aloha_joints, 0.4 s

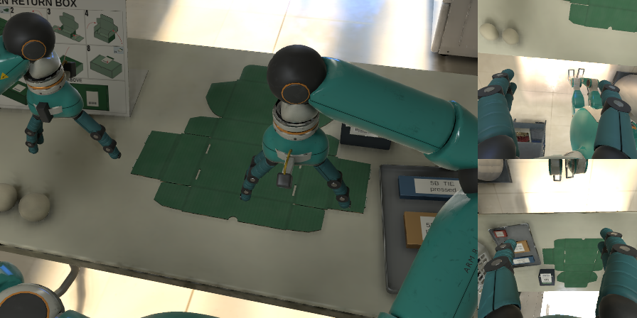R joints 128 55 -47 111 122 -115 7, 361 -90 366, 1 0 -100, 0 100 0, 126, tips 0 -75 146, 12 74 147, -12 74 147. L joints 111 90 -47 108 -66 115 -37, 428 309 330, 0 0 -100, 0 -100 0, 126, tips 0 75 145, 12 -74 147, -12 -74 147. Torso joints 379. Base. Camera -178 -163 1061, 64 18 -75, 21 -98 -6
[1.941, 1.563, -0.815, 1.881, -1.154, 2.011, -0.648, 1.00, 0.000, 0.075, 0.145, 0.012, -0.074, 0.147, -0.012, -0.074, 0.147, 2.240, 0.964, -0.823, 1.943, 2.131, -2.012, 0.114, 1.00, 0.000, -0.075, 0.146, 0.012, 0.074, 0.147, -0.012, 0.074, 0.147, 0.379, 0.000, 0.000, 0.000]

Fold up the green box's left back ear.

[1.941, 1.563, -0.815, 1.881, -1.154, 2.011, -0.648, 1.00, 0.000, 0.075, 0.145, 0.012, -0.074, 0.147, -0.012, -0.074, 0.147, 2.240, 0.965, -0.822, 1.943, 2.132, -2.013, 0.114, 1.00, 0.000, -0.075, 0.146, 0.012, 0.074, 0.147, -0.012, 0.074, 0.147, 0.379, 0.032, 0.065, -0.017]
